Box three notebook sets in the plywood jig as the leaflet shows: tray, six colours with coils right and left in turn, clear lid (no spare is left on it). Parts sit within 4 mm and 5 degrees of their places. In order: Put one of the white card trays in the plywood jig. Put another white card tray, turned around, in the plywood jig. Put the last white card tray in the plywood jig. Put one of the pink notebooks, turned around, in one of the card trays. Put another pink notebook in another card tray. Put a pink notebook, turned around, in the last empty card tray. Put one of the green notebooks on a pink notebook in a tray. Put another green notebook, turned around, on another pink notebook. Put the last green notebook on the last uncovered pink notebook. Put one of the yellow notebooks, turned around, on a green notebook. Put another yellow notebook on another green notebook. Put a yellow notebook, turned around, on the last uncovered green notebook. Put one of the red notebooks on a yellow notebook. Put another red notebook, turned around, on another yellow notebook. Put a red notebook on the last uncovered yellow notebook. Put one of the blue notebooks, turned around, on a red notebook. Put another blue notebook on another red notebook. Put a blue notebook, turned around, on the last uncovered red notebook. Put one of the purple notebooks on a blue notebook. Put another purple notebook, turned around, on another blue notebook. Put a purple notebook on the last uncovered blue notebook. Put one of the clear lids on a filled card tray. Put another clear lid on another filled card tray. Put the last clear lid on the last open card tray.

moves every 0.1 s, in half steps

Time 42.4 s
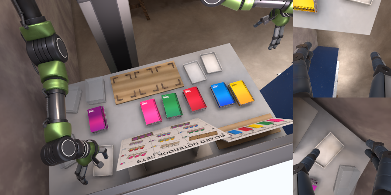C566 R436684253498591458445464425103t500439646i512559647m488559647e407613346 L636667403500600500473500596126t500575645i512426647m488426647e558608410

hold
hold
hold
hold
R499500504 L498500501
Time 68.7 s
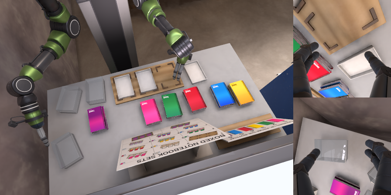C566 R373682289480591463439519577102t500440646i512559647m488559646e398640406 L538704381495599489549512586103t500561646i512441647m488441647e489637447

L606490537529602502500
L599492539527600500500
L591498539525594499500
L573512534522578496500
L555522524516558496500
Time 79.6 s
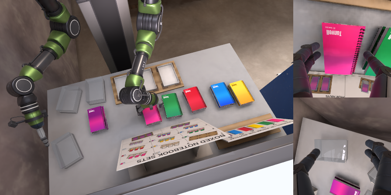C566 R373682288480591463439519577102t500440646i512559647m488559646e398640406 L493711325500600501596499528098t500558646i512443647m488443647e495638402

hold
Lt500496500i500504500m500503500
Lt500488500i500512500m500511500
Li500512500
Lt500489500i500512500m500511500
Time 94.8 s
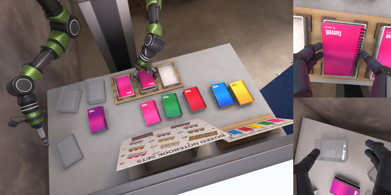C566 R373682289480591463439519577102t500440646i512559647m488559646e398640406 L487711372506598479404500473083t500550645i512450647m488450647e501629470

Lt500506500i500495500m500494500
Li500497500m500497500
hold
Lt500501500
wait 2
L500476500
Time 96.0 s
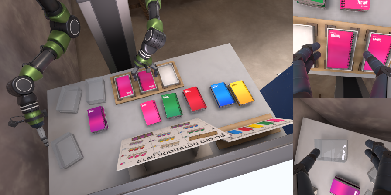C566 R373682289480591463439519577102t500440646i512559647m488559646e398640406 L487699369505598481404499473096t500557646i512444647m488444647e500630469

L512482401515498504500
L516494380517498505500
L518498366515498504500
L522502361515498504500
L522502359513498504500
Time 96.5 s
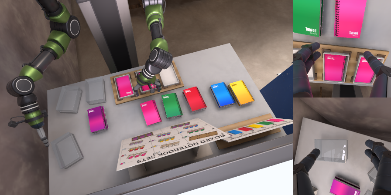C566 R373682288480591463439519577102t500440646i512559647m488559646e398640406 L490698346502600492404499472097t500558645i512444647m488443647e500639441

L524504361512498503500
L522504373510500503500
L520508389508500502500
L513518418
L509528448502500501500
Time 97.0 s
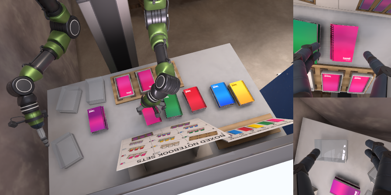C566 R373682288480591463439519577102t500440646i512559647m488559646e398640406 L495700320499600500404499471097t500558645i512444647m488443647e502640412

L505524474
L503514490500500500500
hold
hold
hold
L494508513
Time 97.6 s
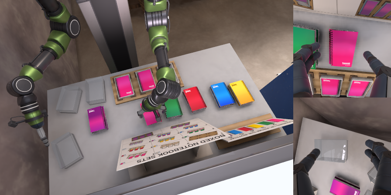C566 R373682289480591463439519577102t500440646i512559647m488559646e398640406 L495703317499600500404499471097t500558645i512444647m488443647e503639408

L491520524501498498500
L486534533
L486544533499496498500
L490550526
L495550517
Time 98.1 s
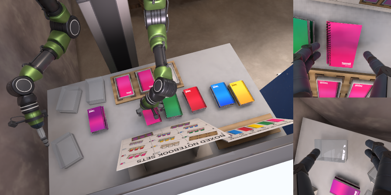C566 R373682289480591463439519577102t500440646i512559647m488559646e398640406 L493709322500600500405500470097t500558645i512444647m488443647e502640413

L497542510
L498534506
L499520502
hold
hold
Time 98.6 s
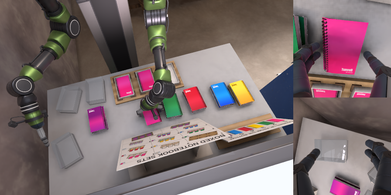C566 R373682288480591463439519577102t500440646i512559647m488559646e398640406 L493716323501600500405501469097t500558645i512444647m488443647e502640412

Lt500496500i500504500m500503500
Lt500488500i500511500m500511500
Lt500488500i500512500m500511500
Lt500488500i500512500m500511500
Lt500499500i500501500m500501500
Lt500494500i500504500m500503500
Lt500488500i500508500m500507500
Lt500486499i500510500m500509500
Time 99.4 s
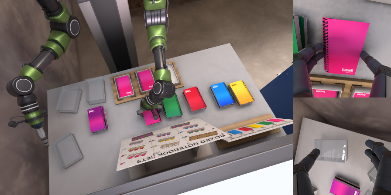C566 R373682288480591463439519577102t500440646i512559647m488559646e398640406 L493716323501600500405501469079t500548645i512452647m488451647e502640412

Lt500485499i500513500m500512500
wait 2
L501472502
L501446502
L503416505500506500500
L504406509501518498500
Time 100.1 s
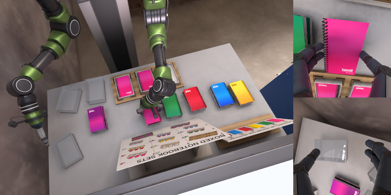C566 R373682288480591463439519577102t500440646i512559647m488559646e398640406 L493710323501600500405500470078t500547645i512452647m488452647e502640414

L510418517498538493500
L516444530497560489500
L524472540493580488500
L526492547491594487500
L530504555487602486500
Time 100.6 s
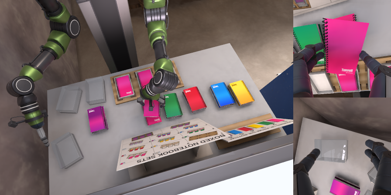C566 R373682288480591463439519577102t500440646i512559647m488559646e398640406 L496699329506600494401507511078t500547645i512452647m488452647e502640416

L531508559484604483500
L537506561479604479500
L538504561475604478500
L541500560474604476500
L541498560476604474500
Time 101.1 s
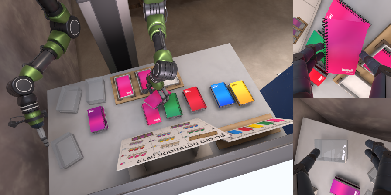C566 R373682289480591463439519577102t500440646i512559647m488559646e398640406 L504700340509596473435526571078t500547645i512452647m488452647e501641428

L538496563483606474500
L537494567491606474500
L535494573499606475500
L534496577509606476500
L535496581519606478500
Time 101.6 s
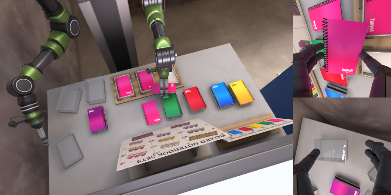C566 R373682288480591463439519577102t500440646i512559647m488559646e398640406 L511699353499593463505537593078t500547645i512452647m488452647e498639443

L534496583527604479500
L533494580534604483500
L528492577541602487500
L523486571546600493500
L520486568549596498500
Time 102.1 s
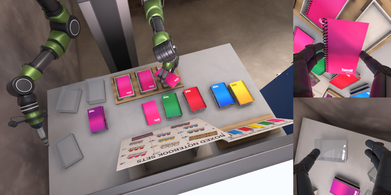C566 R373682289480591463439519577102t500440646i512559647m488559646e398640406 L517698369491599489570514570078t500547645i512452647m488452647e498638448

L518492561548588501500
L514504552543576502500
L512526539533556501500
L507540527523536500500
L504536516512520501500
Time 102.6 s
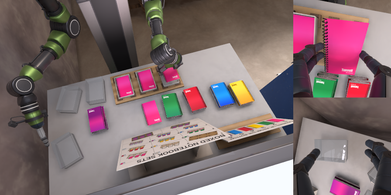C566 R373682289480591463439519577102t500440646i512559647m488559646e398640406 L520700380492597521595501531078t500547645i512452647m488452647e499638448

L502522509
hold
hold
hold
hold
L499516502
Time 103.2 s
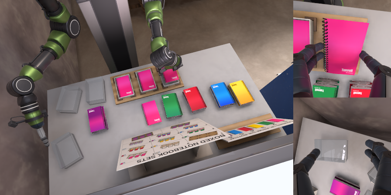C566 R373682289480591463439519577102t500440646i512559647m488559646e398640406 L520703381492597524596501527078t500547645i512452647m488452647e499638447

L498534501499500498500
L498542501
L499538502t500490500i500510500m500509500
L500524500t500497500i500503500m500503500
Lt500501500i500499500m500499500
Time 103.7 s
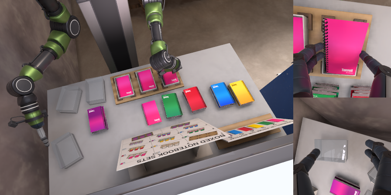C566 R373682289480591463439519577102t500440646i512559647m488559646e398640406 L520710381493597524596500527078t500547645i512452647m488452647e499638447

Lt500502500i500498500m500498500
Lt500503500i500497500m500496500
Lt500504500i500496500m500495500
Lt500506500i500495500m500493500
Li500497500m500494500
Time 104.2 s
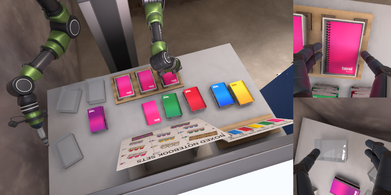C566 R373682289480591463439519577102t500440646i512559647m488559646e398640406 L520710380493597524596500527089t500553645i512447647m488446647e499638447

L499500502m500498500
Lt500501500m500501500
Lm500502500
Lm500502500
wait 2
L500474500
L500450500
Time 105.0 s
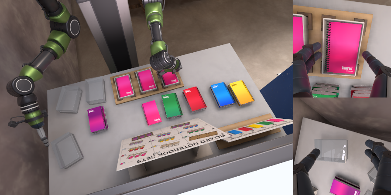C566 R373682289480591463439519577102t500440646i512559647m488559646e398640406 L520709380493597524596500527092t500555645i512446647m488446647e499638447

L502426492498500499500
L501420482494500498500t500503500i500497500m500497500
L502434457487502496500
L503456434481502494500
L503474405478504496500
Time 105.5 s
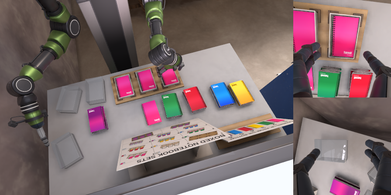C566 R373682289480591463439519577102t500440646i512559647m488559646e398640406 L520696373496599516597500526097t500558646i512444647m488443647e499639446

L501484382478506496500
L501492369478506496500
L500500365481506494500
L499504375485506496500
L498510393488504497500
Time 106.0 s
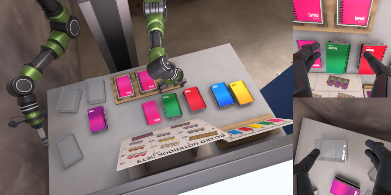C566 R373682288480591463439519577102t500440646i512559647m488559646e398640406 L521696346499600504598500522097t500558646i512443647m488443647e501641428

L497522424490504499500
L499532452
L500528477
L500516492
hold
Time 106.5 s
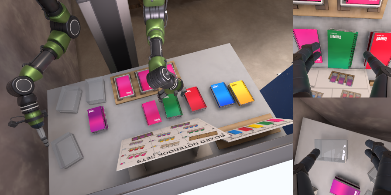C566 R373682289480591463439519577102t500440646i512559647m488559646e398640406 L521700338499600501598500520097t500558646i512443647m488443647e501641420

hold
hold
L501512490
L504526478499502498500
L505540474
L504548480
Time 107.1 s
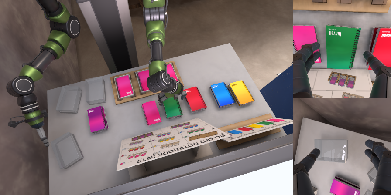C566 R373682289480591463439519577102t500440646i512559647m488559646e398640406 L521705335500600500598500520097t500558646i512443647m488443647e501640417

L501546488
L501538496
L500524500
hold
hold
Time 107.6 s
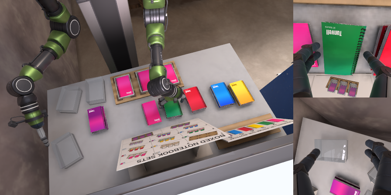C566 R373682289480591463439519577102t500440646i512559647m488559646e398640406 L521711333501600500598499520097t500558646i512443647m488443647e501640415

Lt500496500i500503500m500504500
Lt500488500i500511500m500512500
Lt500488500
Lt500488500i500511500m500512500
Lt500499500i500499500m500501500
Lt500494500i500503500m500504500
Lt500488500i500507500m500508500
Lt500487500i500510500m500510500
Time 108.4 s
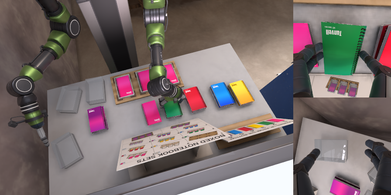C566 R373682289480591463439519577102t500440646i512559647m488559646e398640406 L521711333501600500598499520078t500547646i512452647m488452647e501640415

Lt500486499i500512500m500513500
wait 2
L501474502
L501448502
L501426511
L500420523500498500500
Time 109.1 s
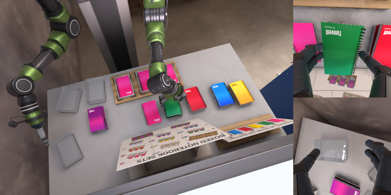C566 R373682288480591463439519577102t500440646i512559647m488559646e398640406 L522703334501600500598500520078t500547645i512452647m488452647e501640416

L498436549499498502500
L499456575499496502500
L496474605
L497482626502494501500
L495488638
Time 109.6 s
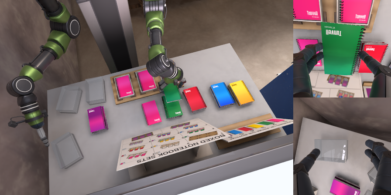C566 R373682289480591463439519577102t500440646i512559647m488559646e398640406 L521695352500600500597500522078t500547645i512452647m488452647e501641432

L496494643502494501500
L495500640504494501500
L495504632506496502500
L495518609508496500500
L496532584508498500500
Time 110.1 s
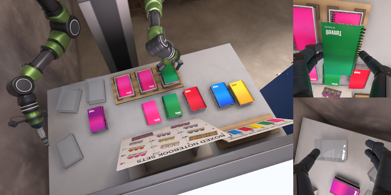C566 R373682289480591463439519577102t500440646i512559647m488559646e398640406 L520697377499600503597500525078t500547645i512452647m488452647e500636456

L496548555
L497554532
L499542516
hold
hold
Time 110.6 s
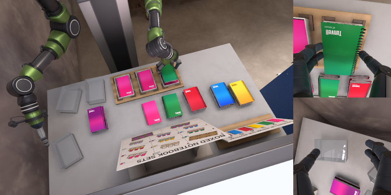C566 R373682289480591463439519577102t500440646i512559647m488559646e398640406 L519705383499600505597500526078t500547645i512452647m488452647e500634461

L499502502
hold
hold
L498514499
L499528498
L499534498
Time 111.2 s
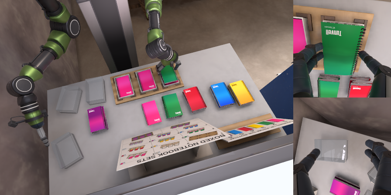C566 R373682289480591463439519577102t500440646i512559647m488559646e398640406 L519708383499600505597500526078t500547645i512452647m488452647e500634460

L500530500t500490500i500509500m500509500
L499520502t500497500i500503500m500503500
Lt500501500i500499500m500499500
Lt500502500i500498500m500498500
Lt500503500i500496500m500496500
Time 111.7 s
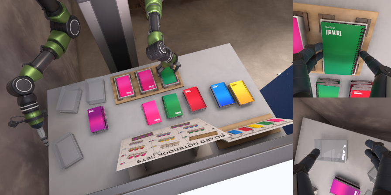C566 R373682289480591463439519577102t500440646i512559647m488559646e398640406 L519711383499600504597500526082t500550645i512450647m488451647e500634459

Lt500504500i500495500m500495500
Lt500506500m500494500
Lt500504500i500498500m500495500
Lm500499500
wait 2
L500474500
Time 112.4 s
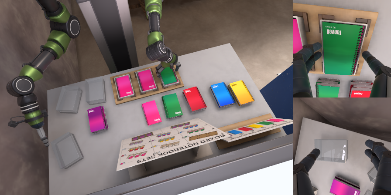C566 R373682289480591463439519577102t500440646i512559647m488559646e398640406 L519711383499600505597500526092t500555645i512447647m488445647e500634459

L501448498
L501426490
L502422478t500503500i500497500m500498500
L503440453498500499500
L502462428496502499500m500498500
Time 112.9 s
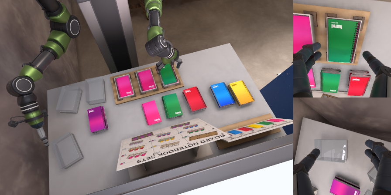C566 R373682289480591463439519577102t500440646i512559647m488559646e398640406 L519699379499600504597500526095t500557646i512445647m488444647e500635458

L502482399496504499500
L503492376496504501500
L505500362496506501500
L506504358496506501500
L505508368496506499500
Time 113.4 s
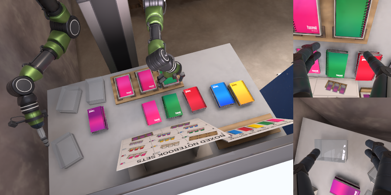C566 R373682289480591463439519577102t500440646i512559647m488559646e398640406 L520697358499600502597500523097t500558646i512444647m488444647e501640436

L502512386
L501524417498504499500
L501532446
L502528473
hold
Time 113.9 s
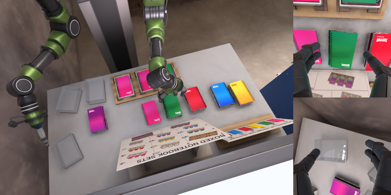C566 R373682288480591463439519577102t500440646i512559647m488559646e398640406 L521702338500600501598500520097t500558646i512444647m488444647e501641420

hold
hold
L499500502
hold
L501506496
L503520484
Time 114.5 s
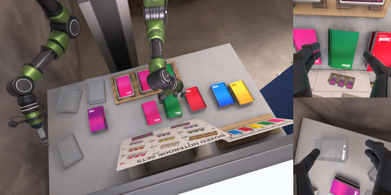C566 R373682289480591463439519577102t500440646i512559647m488559646e398640406 L521703337500600501598500520097t500558646i512444647m488444647e501641420

L505534476498498499500
L504546478
L503548484
L502544492
L500532500
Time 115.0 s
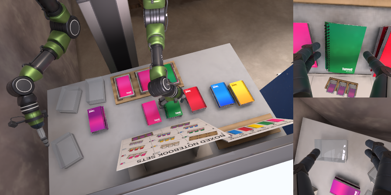C566 R373682288480591463439519577102t500440646i512559647m488559646e398640406 L522712333500600500598500521097t500558646i512444647m488444647e501640415

hold
hold
hold
Lt500492500i500507500m500508500
Lt500488500i500511500m500511500
Lt500488500i500511500m500511500
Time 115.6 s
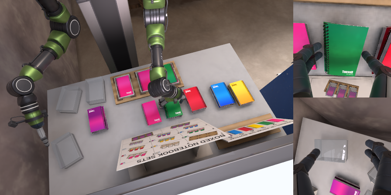C566 R373682289480591463439519577102t500440646i512559647m488559646e398640406 L522714334500600500598500521085t500551646i512449647m488450647e501640414

Lt500490500i500511500m500510500
Lt500498500i500501500m500501500
Lt500492500i500504500m500505500
Lt500487500i500508500m500509500
hold
Lt500485499i500511500m500512500
Lt500486499
hold
Li500512499
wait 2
L502476501
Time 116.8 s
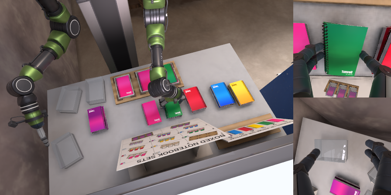C566 R373682289480591463439519577102t500440646i512559647m488559646e398640406 L522714334500600500598500521078t500547646i512452647m488452647e501640414

L499452502500498500500
L491432508495486503500
L480428517491470508500
L468444530486450513500
L455462539481432515500
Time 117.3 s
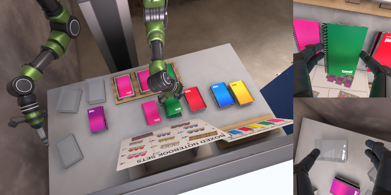C566 R373682288480591463439519577102t500440646i512559647m488559646e398640406 L519703335497600495594504534078t500547646i512452647m488452647e501640418

L445482546476418518500
L437492552471410521500
L429494557470406523500
L423494557470404525500
L420492554476402526500
